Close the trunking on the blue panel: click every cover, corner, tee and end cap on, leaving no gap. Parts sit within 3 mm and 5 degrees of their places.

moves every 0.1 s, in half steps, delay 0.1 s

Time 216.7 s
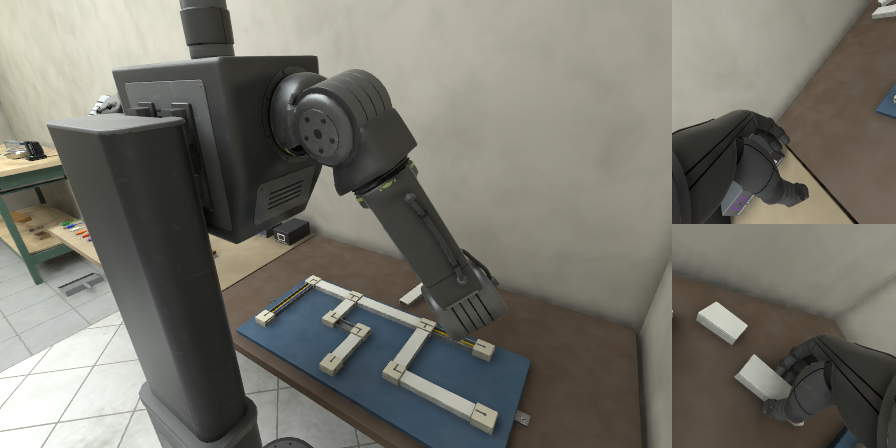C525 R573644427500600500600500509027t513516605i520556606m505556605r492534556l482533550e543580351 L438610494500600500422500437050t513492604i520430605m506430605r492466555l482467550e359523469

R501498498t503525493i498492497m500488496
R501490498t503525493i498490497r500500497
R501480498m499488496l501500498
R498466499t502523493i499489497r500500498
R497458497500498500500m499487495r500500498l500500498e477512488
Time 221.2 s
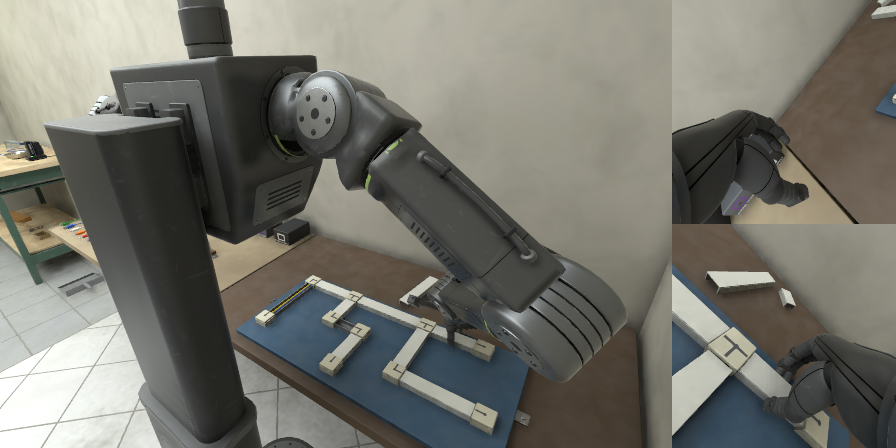C525 R561641399502600498555501583023t513518605i520554605m505553605r491536547l482535542e551558316 L438610494500600500422500437050t513492604i520430605m506430605r492466555l482467550e359523469

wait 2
R500514496t503529490i498487496m501486495
R500508496t501510498i499496499m501495499
R500504496t500499500i500501500m500501500
R500502496t500499500i500501500
R500498496t500499500i500502500m499502500
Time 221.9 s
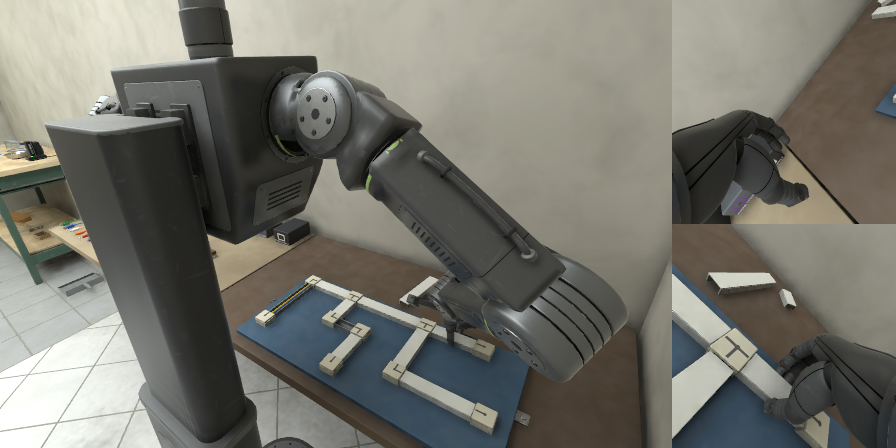C525 R560641399501600498555501583026t513517605i520556605m504555605r491536547l482535542e551558316 L438610494500600500422500437050t513492604i520430605m506430605r492466555l482467550e359523469

R499490497t500498500i500502500m499502500
R499470497t500496500i500506500m500506500r500499501l500499501
R502454505500504500500t500492500i500511500m501512500r500500503l501498502
R515454543502518501500t500492500i500512500m501513500r500499504l500499503
R529466586502538501500t500495500m501509500l501498504
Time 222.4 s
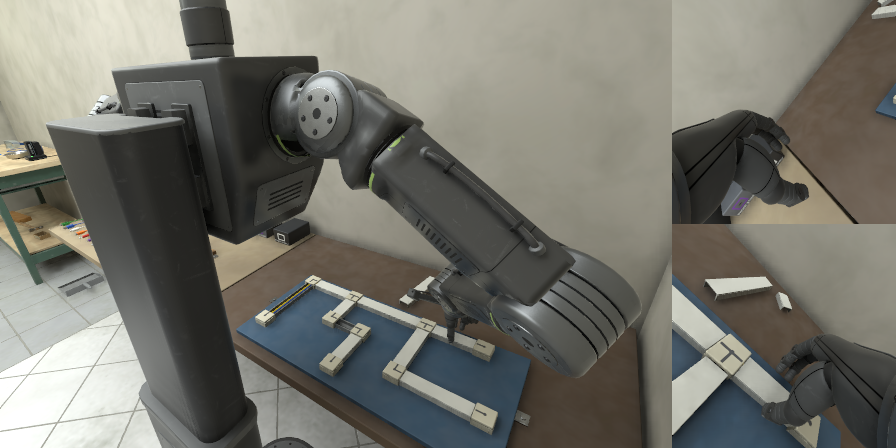C525 R561636399501600498556501583040t513511605i520564605m504564605r491535549l482534544e552556315 L438610494500600500422500437050t513492604i520430605m506430605r492466555l482467550e359523469

R539482625502552501500m501504500r501498504l500499505
R544490644503560499500e464612634
R545496653503562499500r500499503
R547498654503564499500
R545500647503560499500l501500501
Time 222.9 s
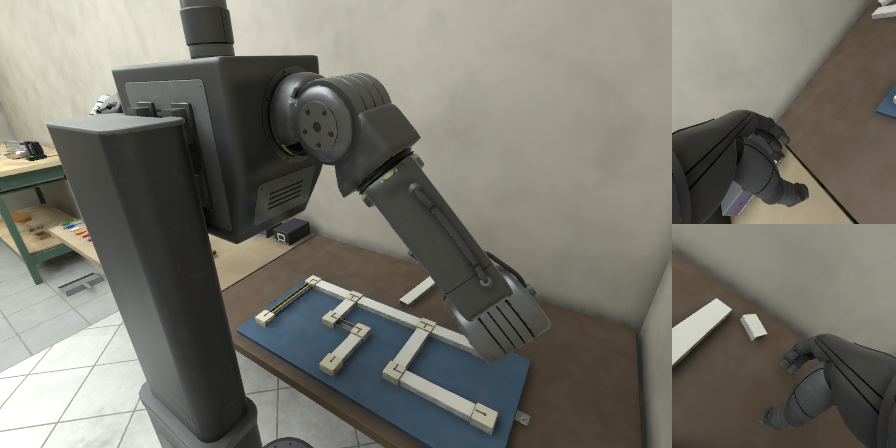C525 R569634426500600499584501555050t513508605i520570605m505570605r492533554l482533549e547573335 L438610494500600500422500437050t513492604i520430605m506430605r492466555l482467550e359523469

R540504634503556499500r500500501
R530518604503546499500
R522528572503536499500
R512526538501522498500
hold
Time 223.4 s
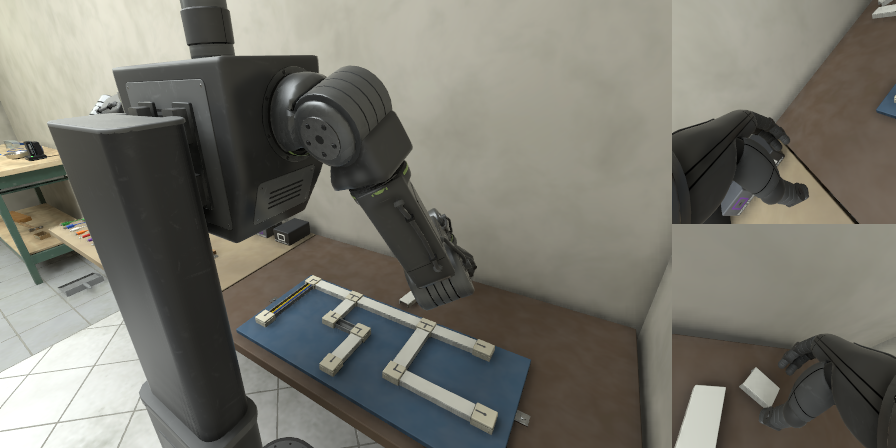C525 R577637451499600500598501521050t513508605i520570605m505570605r492533555l482533550e538581372 L438610494500600500422500437050t513492604i520430605m506430605r492466555l482467550e359522469

R502504501501504498500
hold
hold
R500516496t500503500i500497500m500497500
R502532496t500505500i500495500m500495500
